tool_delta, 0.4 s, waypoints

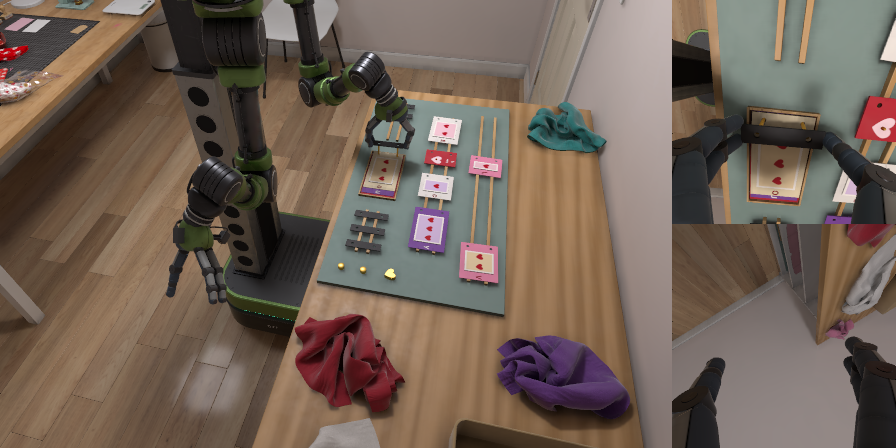R -322 825 565, -3 65 -76, 83 -41 -39, 126, tips 0 -75 146, 12 74 147, -12 74 147. L 120 915 1141, -1 100 0, 97 1 -23, 85, tips 0 50 145, 12 -52 147, -12 -52 147. Base. Camera 985, -3 74 67, 100 4 0

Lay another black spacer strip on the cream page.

R500500500 L500499506500500500485t500490500i500510501m500507501
